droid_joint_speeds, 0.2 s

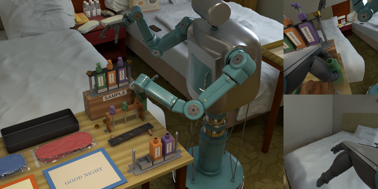R joints 29 39 30 125 31 -105 66, 478 -475 305, 57 31 -76, 48 -88 0, 96, tips 15 -12 123, 21 106 124, 4 106 125. L joints 55 2 -49 82 67 -78 -4, 432 -106 120, -39 -16 -91, -38 93 0, 41, tips 15 -18 124, 24 -75 125, 7 -74 125. Torso joints 285. Base. Camera 1056 1372 1220, -32 -76 -56, -92 40 -1

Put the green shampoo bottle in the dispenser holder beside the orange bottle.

[0.00, 0.00, 0.00, 0.00, 0.00, 0.00, 0.00, 0.00, 0.000, 0.000, 0.000, 0.000, 0.000, 0.000, 0.000, 0.000, 0.000, 0.01, 0.11, 0.09, 0.63, -0.35, -0.08, 0.97, 0.72, 0.000, 0.000, 0.000, 0.000, 0.000, 0.000, 0.000, 0.000, 0.000, 0.000, 0.000, 0.000, 0.00]
